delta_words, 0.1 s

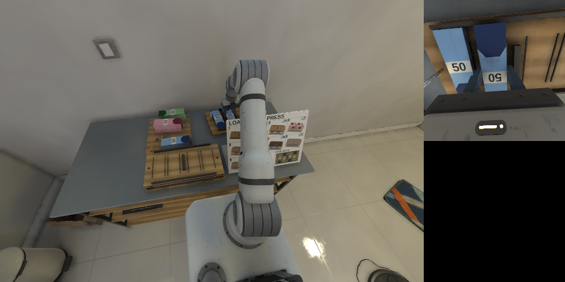R 117 682 740, 0 100 0, 96 0 28, 49. Base. Head -10 53. Camera 755, 0 80 60, 100 0 0

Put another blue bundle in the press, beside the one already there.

R left 1 down 3 close 1 B500500500
